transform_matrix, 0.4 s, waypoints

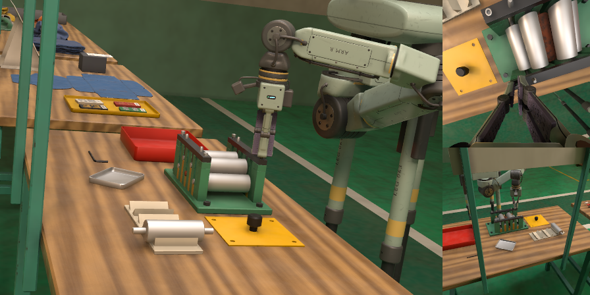R 511 157 134, 0 0 -100, -40 -92 0, 6. Base. Camera 1220 1562 474, -39 -90 -22, -92 37 13
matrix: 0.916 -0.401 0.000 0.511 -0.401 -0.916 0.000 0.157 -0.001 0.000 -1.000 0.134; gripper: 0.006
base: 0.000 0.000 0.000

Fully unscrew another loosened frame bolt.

matrix: 0.856 0.517 0.000 0.510 0.517 -0.856 -0.001 0.158 0.000 0.000 -1.000 0.134; gripper: 0.007
